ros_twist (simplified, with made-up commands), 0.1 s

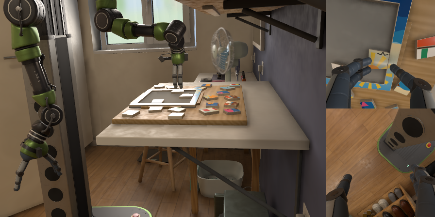R -105 -266 676, -8 11 -99, 67 74 3, 126, tips 0 -75 146, 12 74 147, -12 74 147. L 395 126 922, 0 -2 -100, 11 99 -2, 40, tips 0 29 145, 12 -28 146, -12 -28 146. Base. Camera 422 -1253 1166, -7 97 -25, 100 6 -5

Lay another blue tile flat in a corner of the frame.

right_twist: {linear: {x: -0.003, y: 0.000, z: 0.000}, angular: {x: 0.00, y: 0.00, z: 0.00}}
right_gripper: {position: 0.126}
right_thumb: {thumb_x: 0.000, thumb_y: 0.000, thumb_z: 0.000}
right_index: {index_x: 0.000, index_y: 0.000, index_z: 0.000}
right_middle: {middle_x: 0.000, middle_y: 0.000, middle_z: 0.000}
left_twist: {linear: {x: 0.138, y: 0.154, z: 0.025}, angular: {x: -0.01, y: 0.04, z: -0.09}}
left_gripper: {position: 0.040}
left_thumb: {thumb_x: 0.000, thumb_y: 0.000, thumb_z: 0.000}
left_index: {index_x: 0.000, index_y: 0.000, index_z: 0.000}
left_middle: {middle_x: 0.000, middle_y: 0.000, middle_z: 0.000}
cmd_vel: {linear: {x: 0.000, y: 0.000}, angular: {z: 0.00}}
